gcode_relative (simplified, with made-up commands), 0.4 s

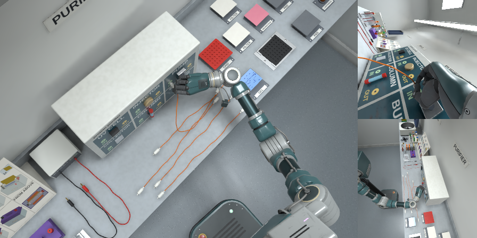R 673 -156 200, 71 53 -47, -10 73 67, 0, tips 18 38 105, 19 52 108, 6 44 68, -10 41 60, -22 40 55. Base. Camera 292 161 1483, 20 -19 -96, -65 -76 1

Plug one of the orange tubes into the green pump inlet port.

G91 G1 X1.4 Y0.0 Z-0.9
M100 (thumb) 0.3 2.8 -1.2
M100 (index) -0.7 -1.7 -1.6
M100 (middle) 0.1 0.9 -2.7
M100 (ring) 0.0 1.0 -0.6
M100 (little) 0.5 0.3 -1.2
M100 (base) 0.3 0.0 0.1
